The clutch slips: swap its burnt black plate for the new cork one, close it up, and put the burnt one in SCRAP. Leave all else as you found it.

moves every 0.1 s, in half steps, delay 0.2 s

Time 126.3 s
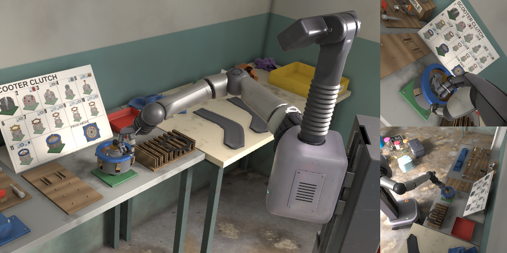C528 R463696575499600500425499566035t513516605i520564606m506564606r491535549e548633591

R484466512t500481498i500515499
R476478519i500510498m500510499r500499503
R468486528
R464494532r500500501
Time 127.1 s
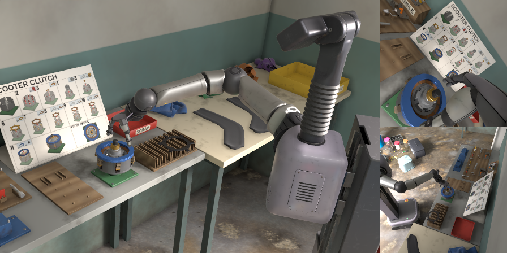C528 R454690583499600500425500566081t513490603i520589604m506589605r492534555e544632588

R495526506
R497526503
R500526500
R500524497
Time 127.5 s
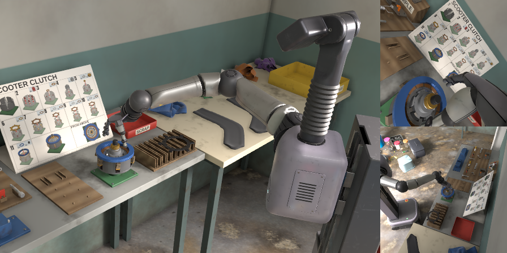C528 R452694585499600500425500566081t513490603i520589604m506589605r492534555e543634587

R500520497
R501518498
hold
hold
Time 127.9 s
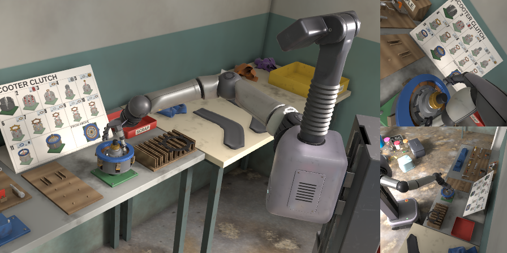C528 R452698585499600500425500566081t513490603i520589604m506589605r492534555e542636587

hold
hold
hold
R501498498
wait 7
R501508496501500498500
R501518496
R501524496
